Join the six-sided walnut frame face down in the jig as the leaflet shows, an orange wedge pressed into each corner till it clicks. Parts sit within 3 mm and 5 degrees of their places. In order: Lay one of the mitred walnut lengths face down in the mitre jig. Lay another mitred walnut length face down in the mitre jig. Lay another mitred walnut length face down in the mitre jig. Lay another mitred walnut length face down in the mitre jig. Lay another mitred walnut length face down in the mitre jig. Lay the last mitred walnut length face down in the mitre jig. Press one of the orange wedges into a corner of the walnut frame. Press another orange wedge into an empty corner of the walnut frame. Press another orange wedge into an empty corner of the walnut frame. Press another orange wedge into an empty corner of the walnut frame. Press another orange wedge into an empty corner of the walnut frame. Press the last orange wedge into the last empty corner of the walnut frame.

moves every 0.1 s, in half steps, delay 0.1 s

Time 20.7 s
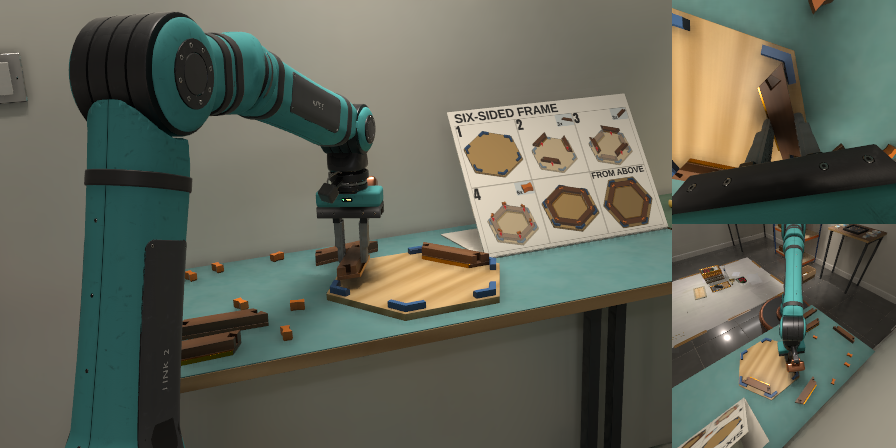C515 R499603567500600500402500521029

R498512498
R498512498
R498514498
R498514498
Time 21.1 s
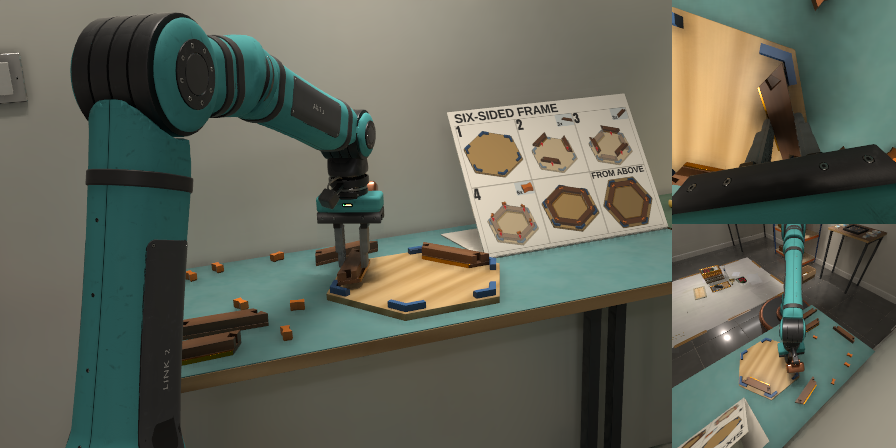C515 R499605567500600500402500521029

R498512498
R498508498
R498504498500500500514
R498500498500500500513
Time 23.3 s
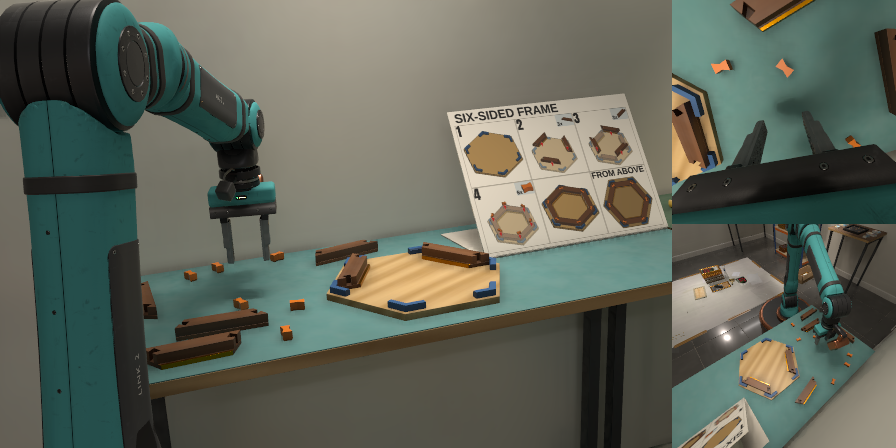C515 R451597560501600500400501492050

R334498474500472502500
R336500474500472502500
R346514476500474502500
R362526477500476502500
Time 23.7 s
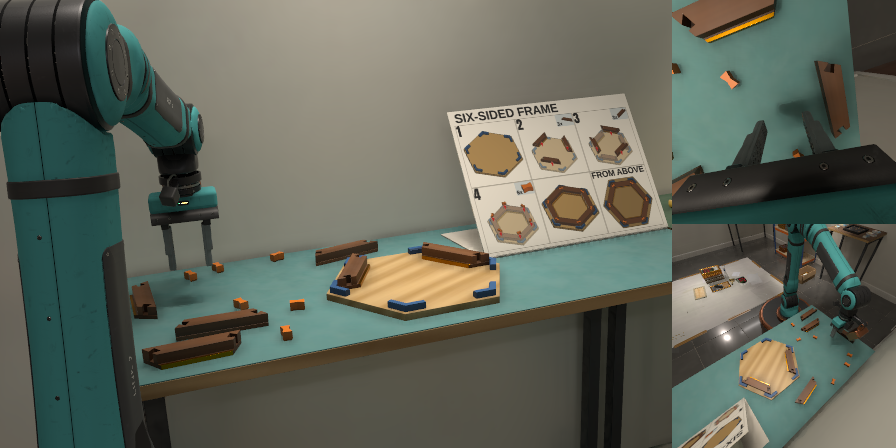C515 R427597557501600500403501478050

R389532483500482502500
R418528488501486502500
R450518491
R475510494
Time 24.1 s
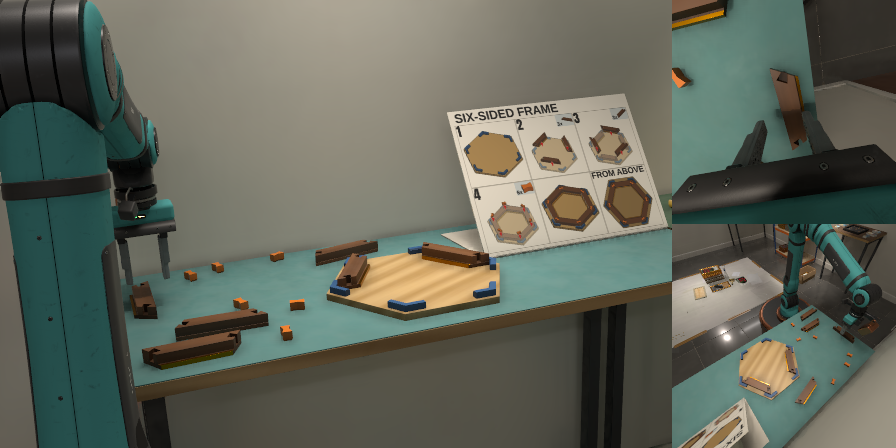C515 R410602554501600500405501468050

hold
hold
R499498497500500500500
hold
R501500498
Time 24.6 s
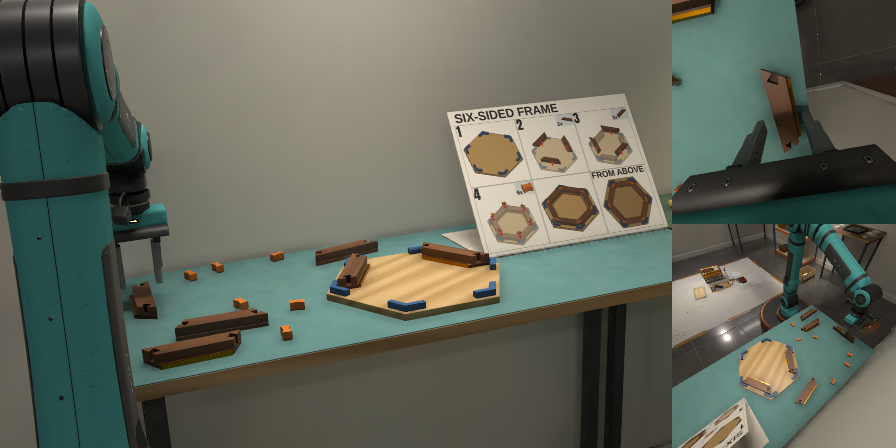C515 R408603554500600500406500467050

R500514500
R502530501
R502538501
R503538499500502500500
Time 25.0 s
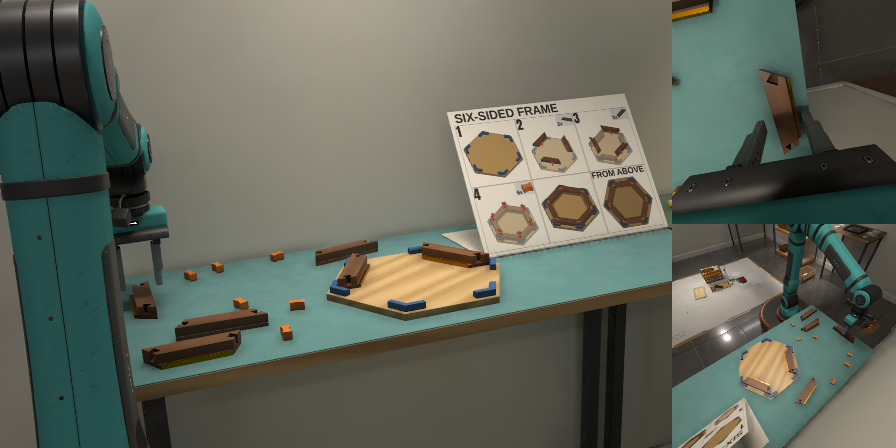C515 R408605554500600500406500467050

R501526498
hold
hold
R501500498500500500491
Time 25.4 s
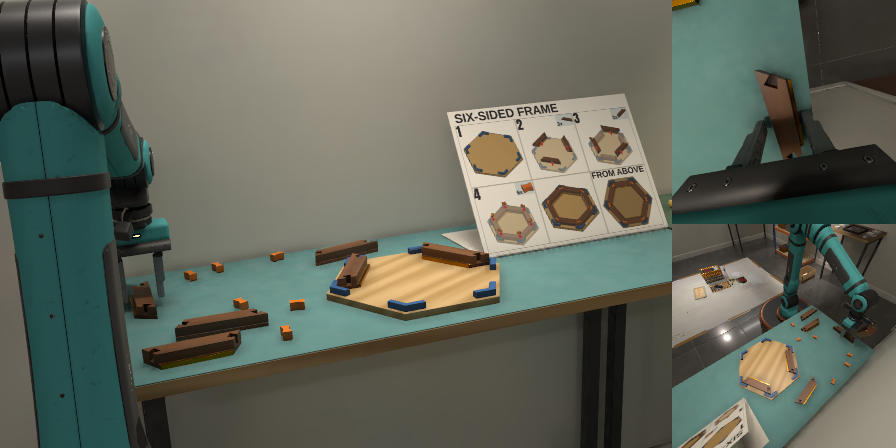C515 R408610554500600500405500468050

R501500498
hold
hold
R500498500500500500460
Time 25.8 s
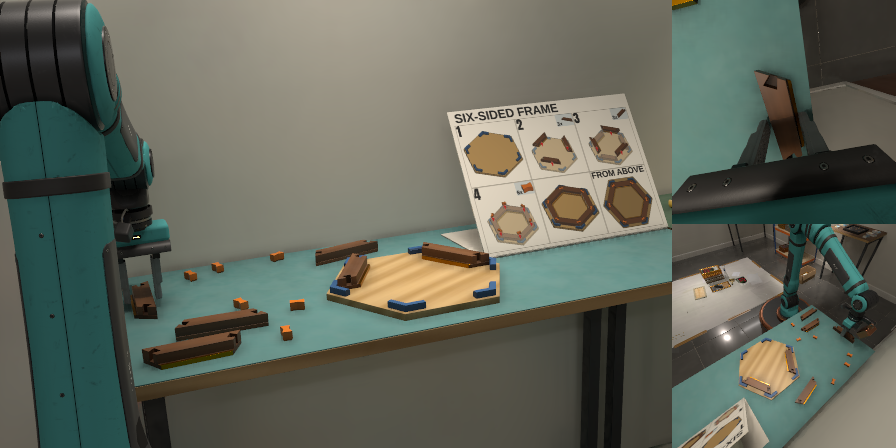C515 R408610554500600500405500468041

hold
hold
R501498498
hold
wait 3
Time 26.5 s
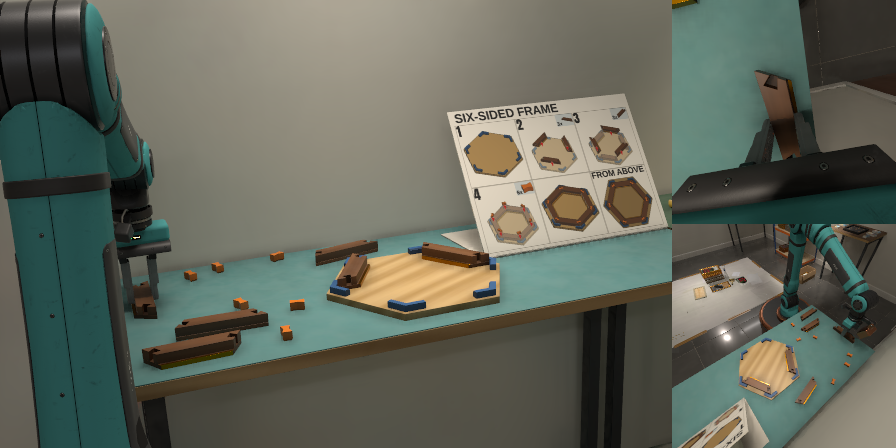C515 R408610554500600500405500468029

R503500499
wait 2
R503478499
R505456497
R523430495500508500500
R546420490500516500500
R578434486500528500500
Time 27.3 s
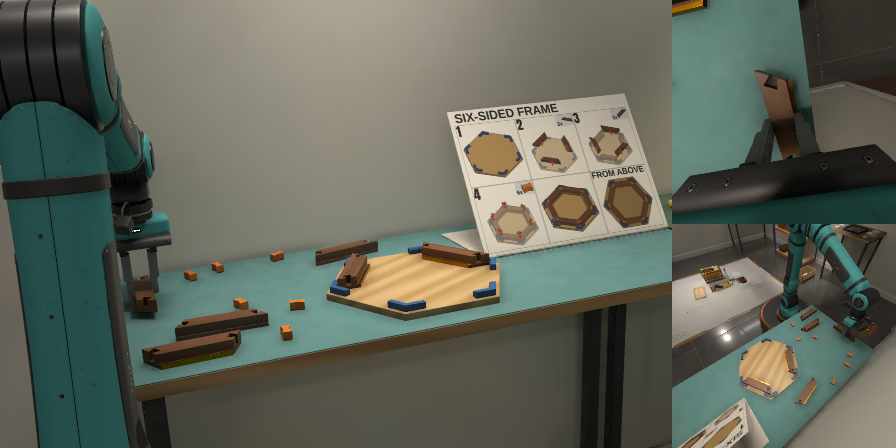C515 R409606554500600500405500468029

R606456482500538500500
R626478478500544500500
R638492477500550500500
R645496476500552498500
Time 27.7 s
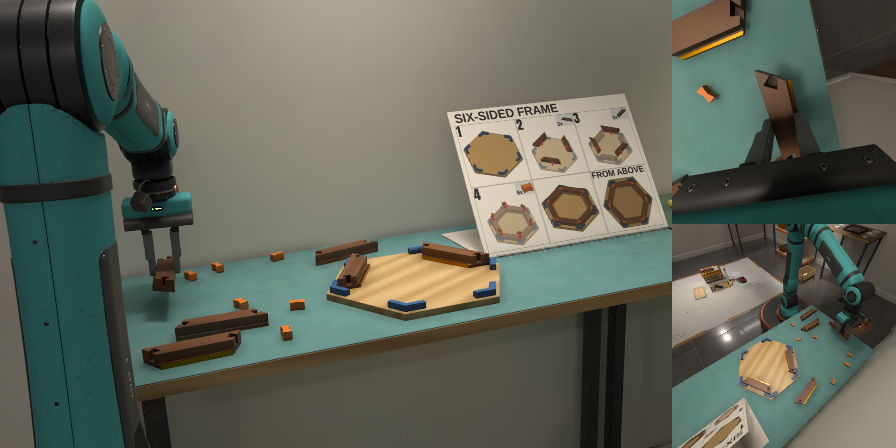C515 R422598552499600500401499484029

R649498476500552498500
R651498476500552498500
R651500475500552498500
R650498475500554498500
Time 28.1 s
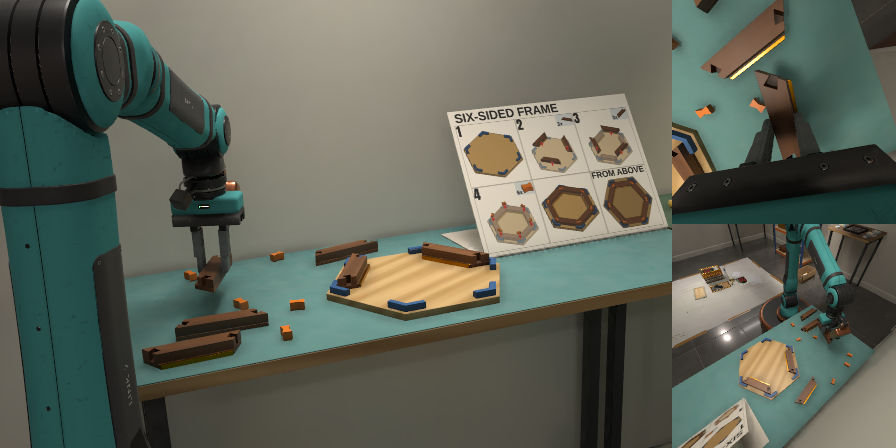C515 R444598549499600500401499511029

R650498475500554498500
R649498477500554498500
R650498476499554498500
R650500476499554498500
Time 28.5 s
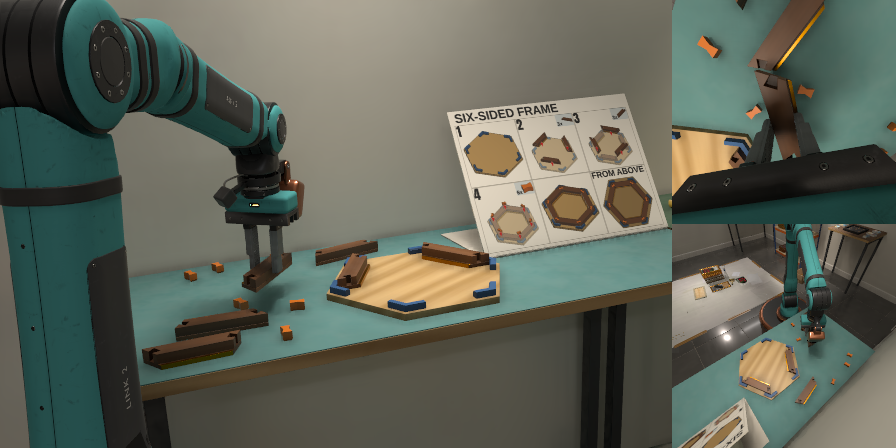C515 R466597545499600500407499538029

R650500475499554498500
R650498475501554497500
R650498475501554497500
R648498475500554497500
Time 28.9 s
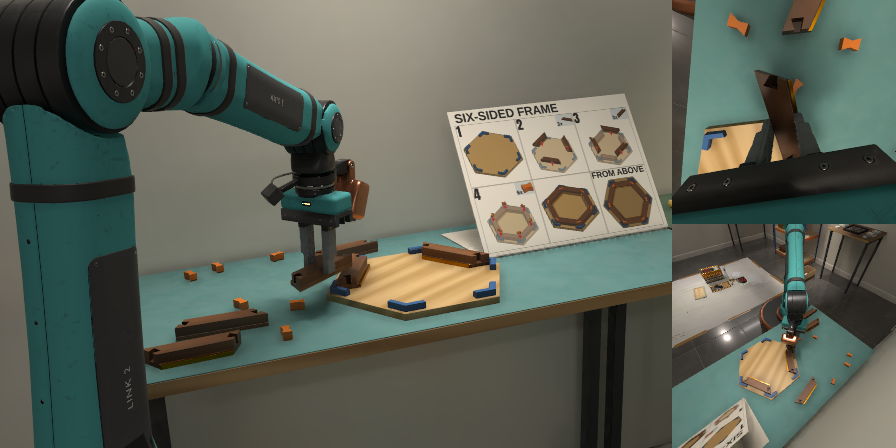C515 R488598542499600500421499562029

R648498476499552499500
R649498477499552499500
R647498477498552499500
R638502477500550497500
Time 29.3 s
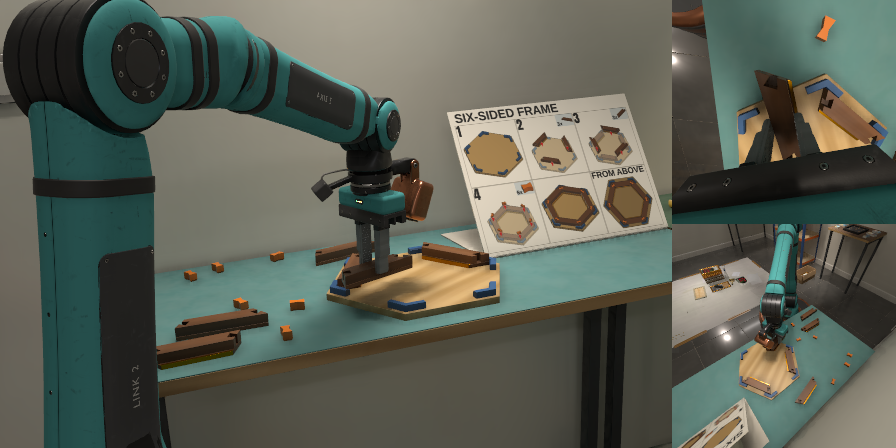C515 R510597539499600500441499581029

R624506479499546497500
R601512482499536497500
R575516486499526497500
R545512490
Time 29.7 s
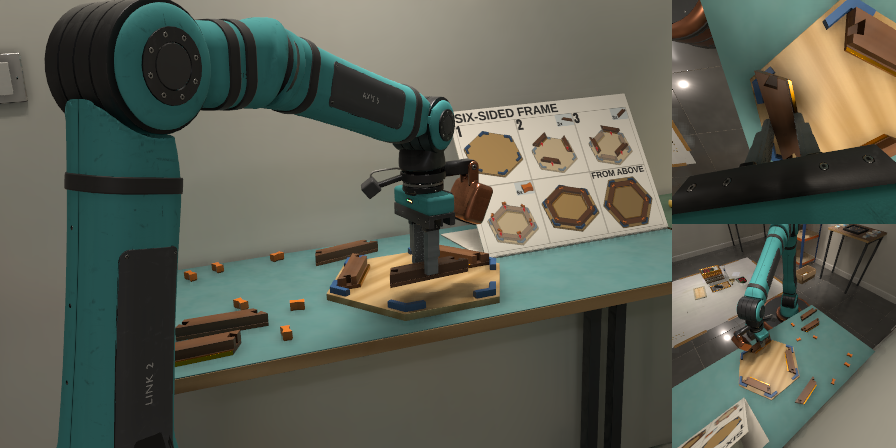C515 R530598536499600500462500593029

R523506496501508498500
hold
R501498498
hold
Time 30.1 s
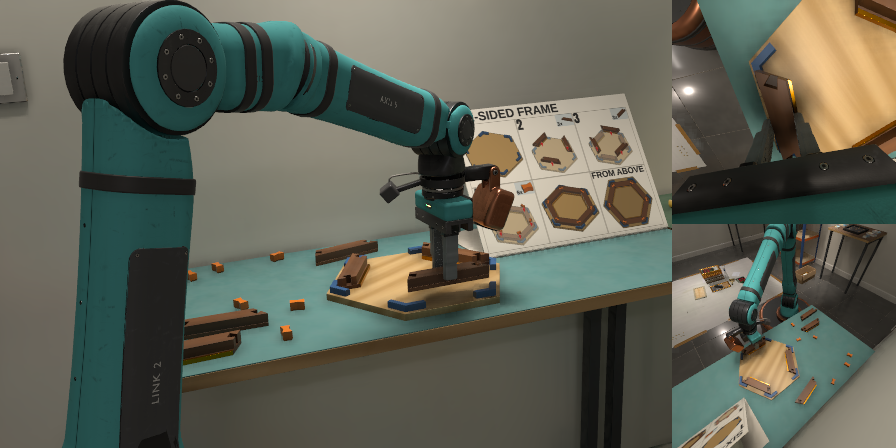C515 R535600535500600500468500595029

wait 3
R496496499
hold
hold
R496498499
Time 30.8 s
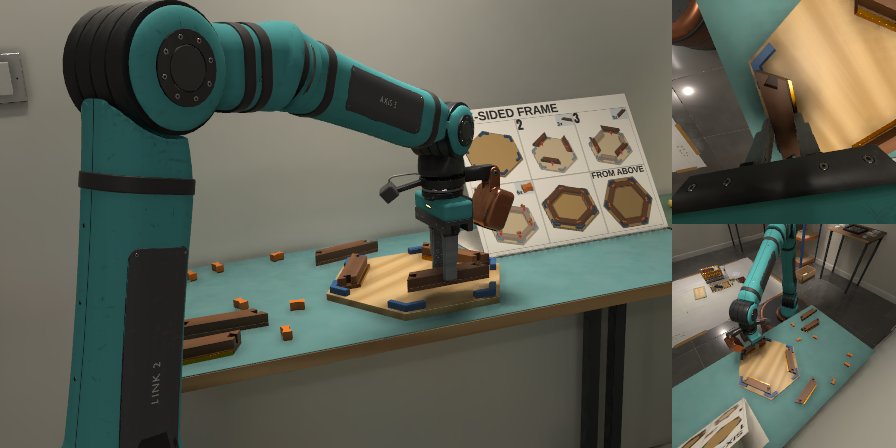C515 R535600535500600500469500595029

R496504499
R496508499
R494512498500502500500
R494512498
R494512498
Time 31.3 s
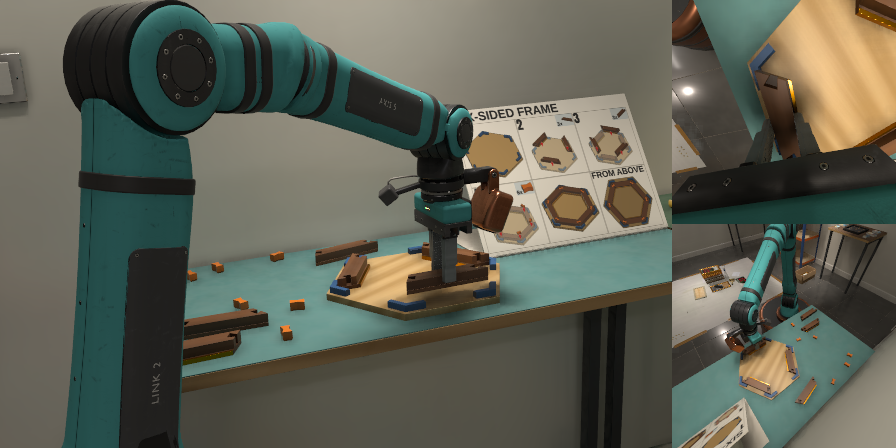C515 R535602535500600500469500595029

R496514499
R499514497
R499514497
R499514497
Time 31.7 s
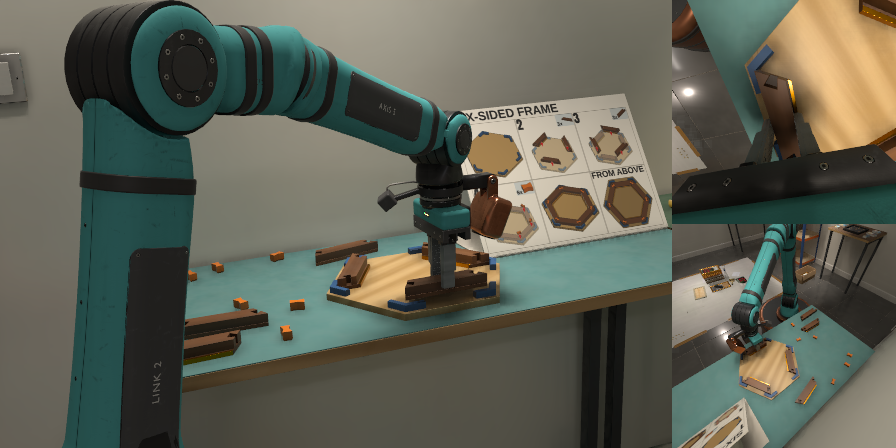C515 R534604535500600500470500595029

R499512497
R499510497
R499506497
R499504497500500500515
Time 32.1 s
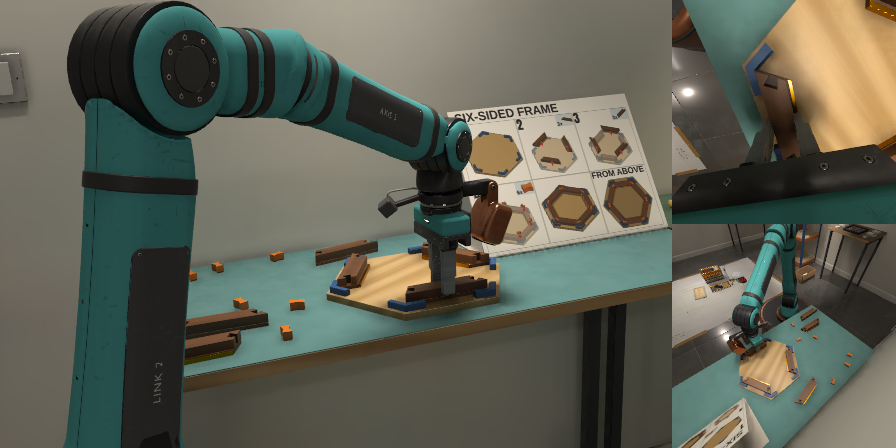C515 R534607535500600500470500595029

R499500497500500500513
hold
hold
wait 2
R498476499
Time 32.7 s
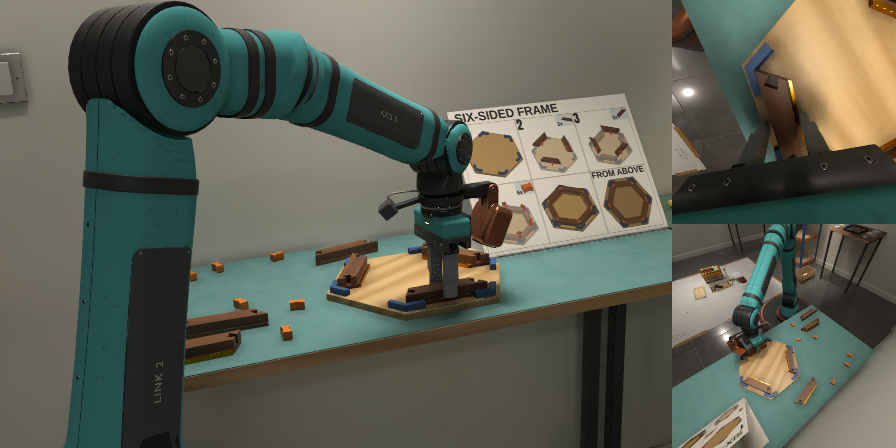C515 R535607535500600500470500595042

R494456498500500500508
R474440496
R450438492
R414454485
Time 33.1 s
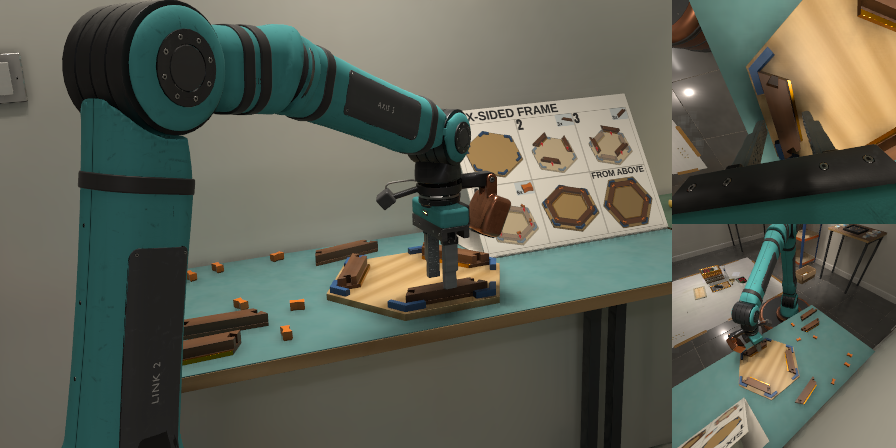C515 R532601535500600500470500595050

R387472481
R364486478500502500500
R352494478
R343496478
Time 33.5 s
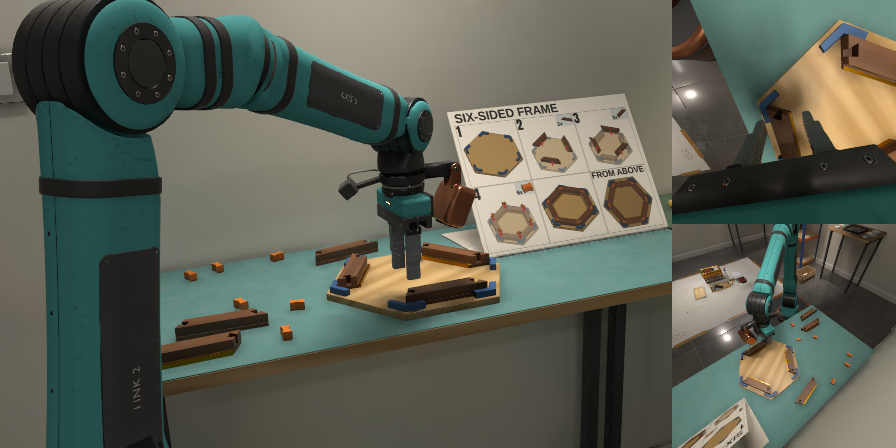C515 R517598533500600500470500595050

R342496476
R340498475
R338498475501502503500
R338498475
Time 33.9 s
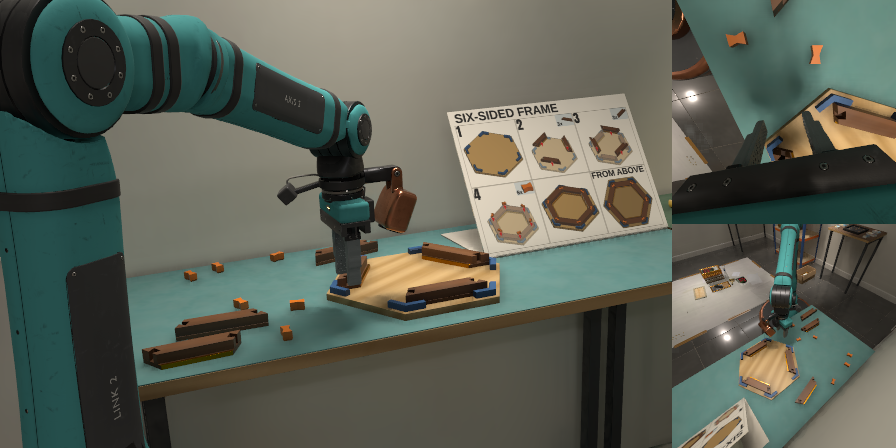C515 R494597529501600500470500595050

R338498475
R339498474499502502500
R340500475
R350512478
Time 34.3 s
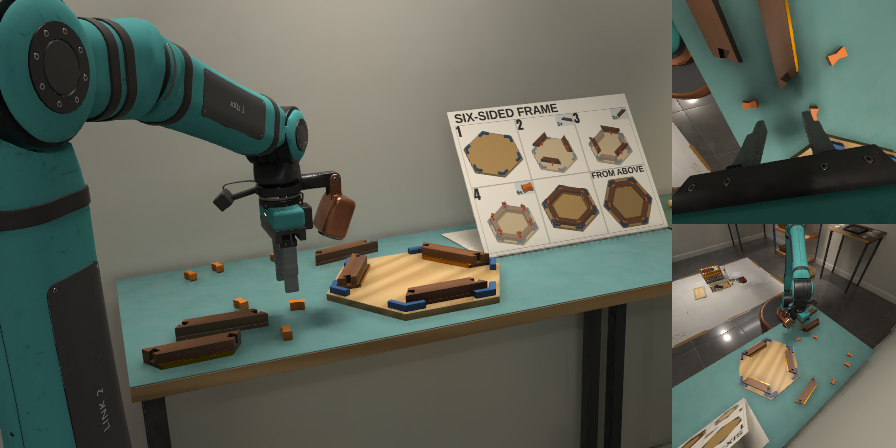C515 R470597526501600500471500596050

R366526479
R392532483
R420530487
R450520492
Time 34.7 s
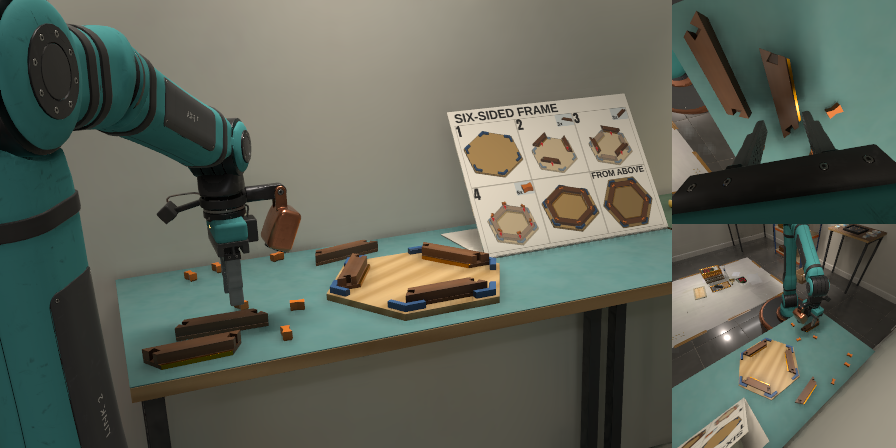C515 R451601523501600500472500596050

hold
hold
hold
R498498499500502500500
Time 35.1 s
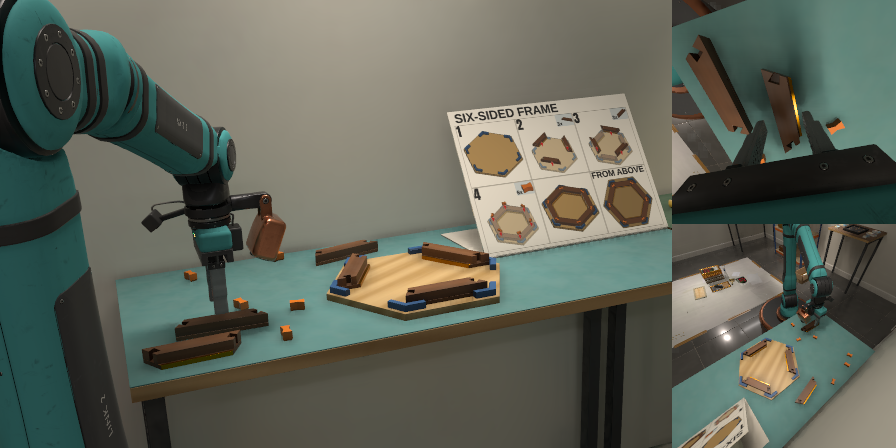C515 R446603522500600500472500596050

hold
hold
hold
R501514498
R502530499
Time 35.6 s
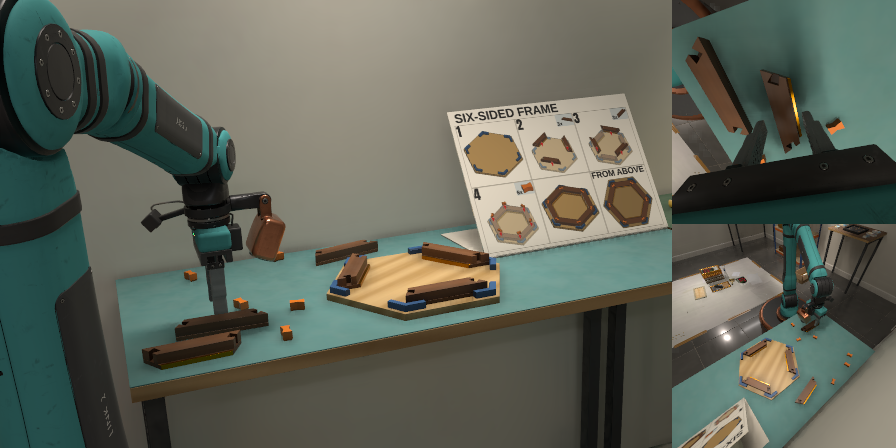C515 R446603523500600500472500596050

R502540499
R502538499
R501526498
hold
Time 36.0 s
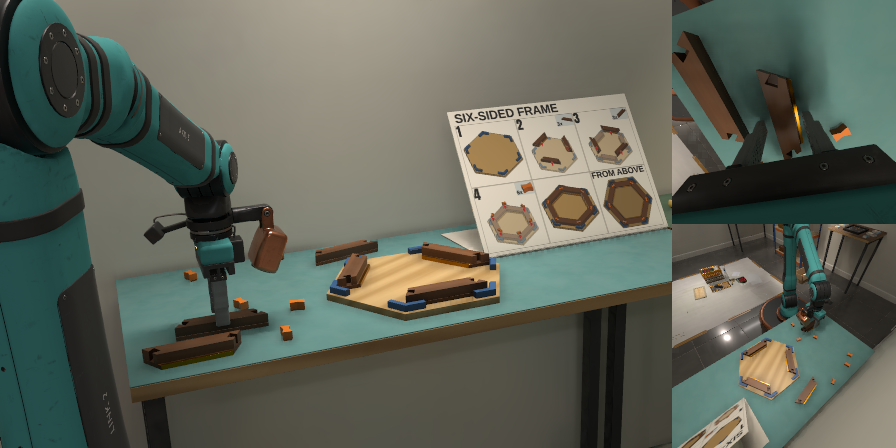C515 R446609523500600500472500596050

hold
R501500498502500501491
hold
R501500498
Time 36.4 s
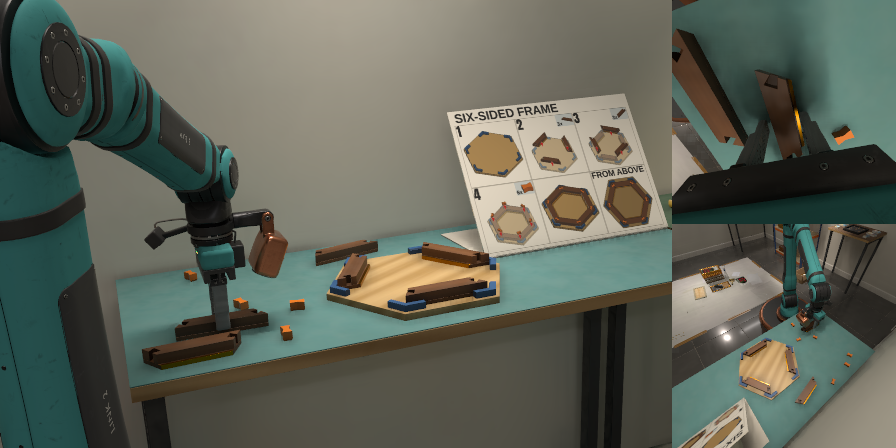C515 R446610523500600500472500596041

hold
hold
R498498499500500500460
hold
hold
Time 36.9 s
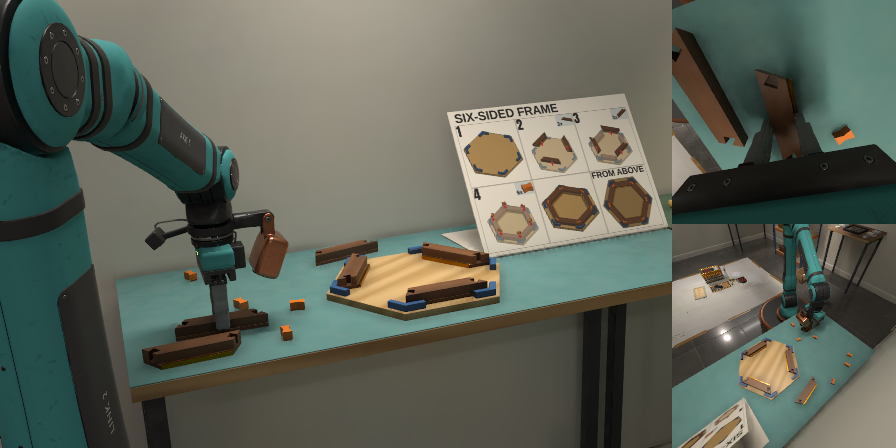C515 R446610523500600500473500596029

R501498498
R501498498
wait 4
R501500498
hold
hold
R501478498
R504456499
R516430502500508500500
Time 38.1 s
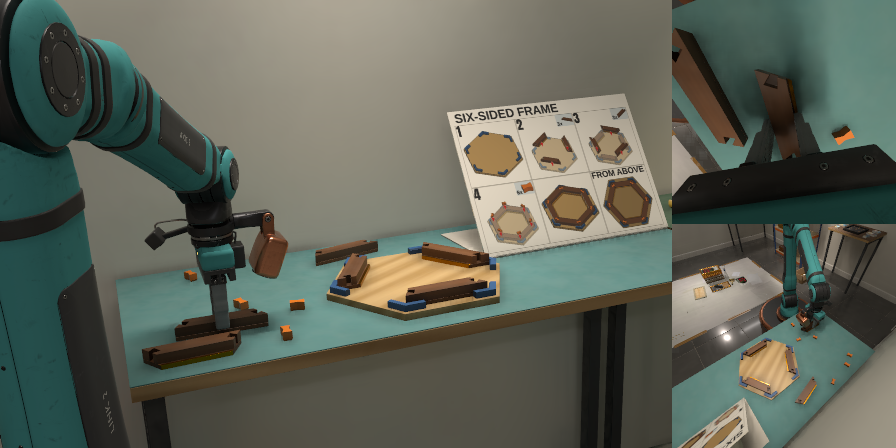C515 R446610523500600500472500596029

R533420507500516500500
R558434514500528500500
R577458522500536500500
R593480524500544500500
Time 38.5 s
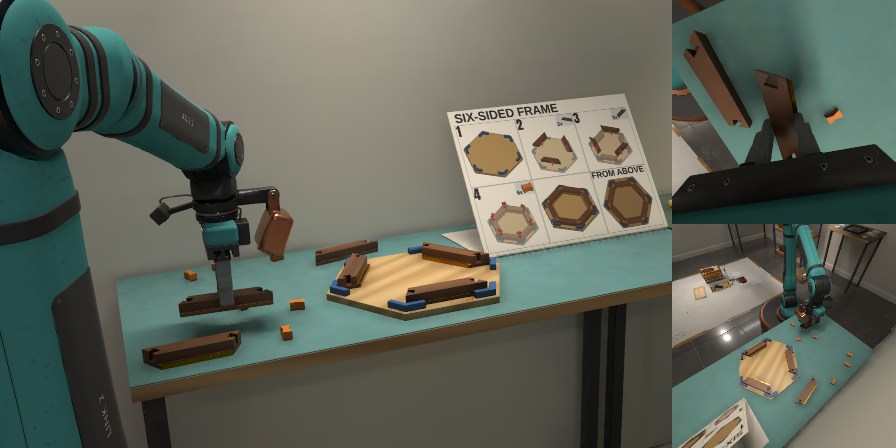C515 R450600524500600500479499598029

R603492528498548498500
R608496528500550498500
R611496529500552498500
R611498530500552498500
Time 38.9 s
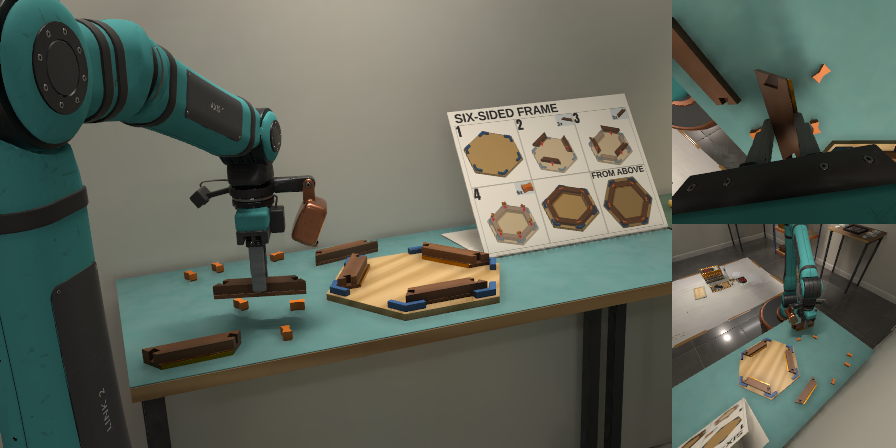C515 R466598528499600500505500600029

R611498531500552498500
R610498530500552498500
R609498531500552500500
R609498528500552500500
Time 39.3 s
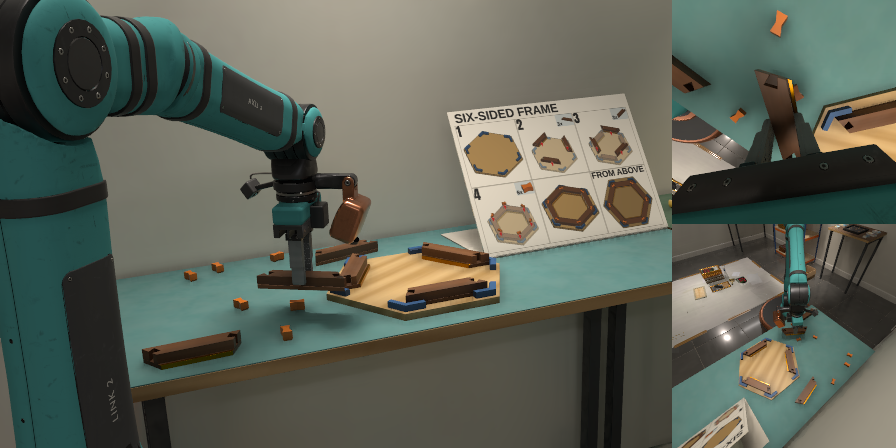C515 R481598533500600500528500596029

R609498528500552500500
R602502526499548498500
R592506523501544497500
R571510519501534497500
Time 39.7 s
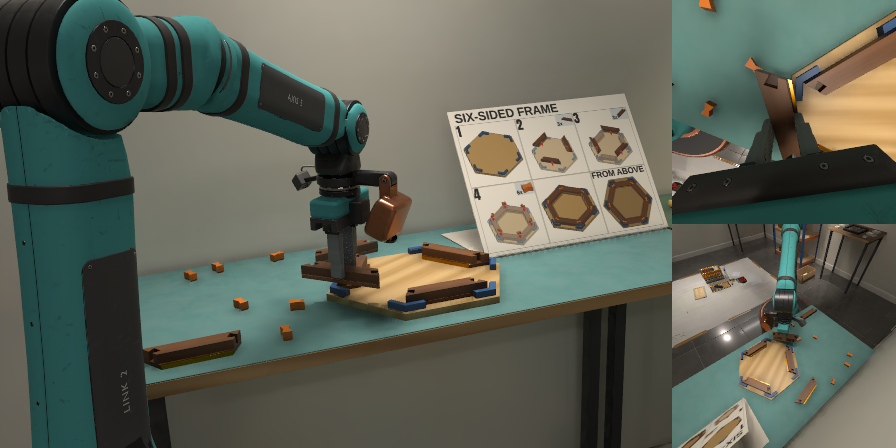C515 R497598537499600500553501585029

R554514514502526499500
R532510508
R515506503500508500500
R506502500
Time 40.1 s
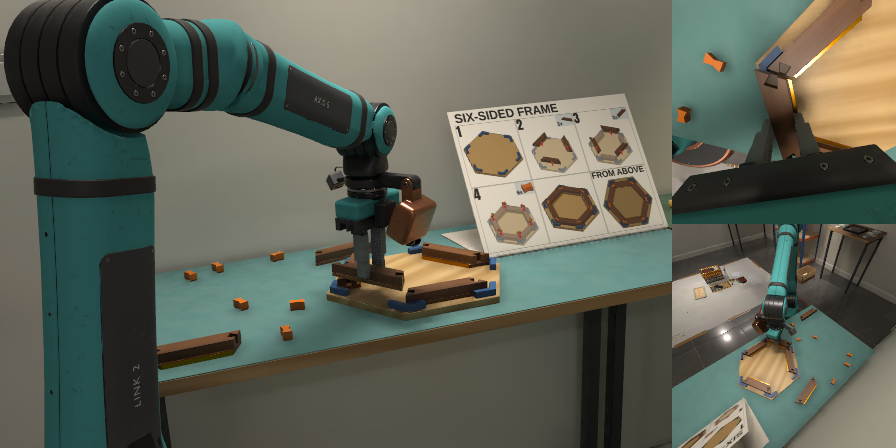C515 R507600540500600500565500576029

hold
hold
hold
hold
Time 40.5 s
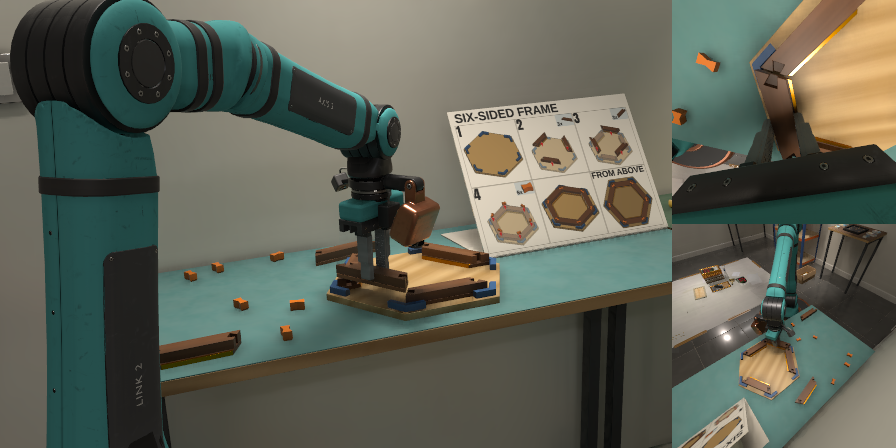C515 R508600540500600500567500575029

hold
R497496497
R496496498
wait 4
R499502499
R499506496
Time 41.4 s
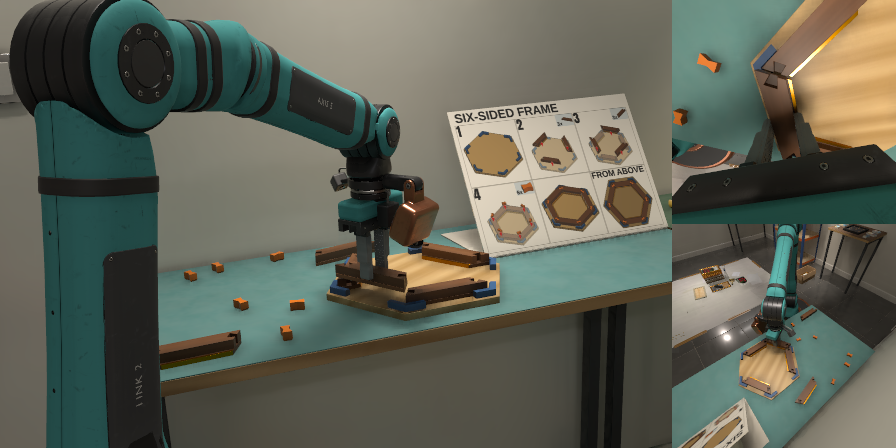C515 R507600540500600500566500575029

R499512496500502500500
R499512496
R500512500
R501512501
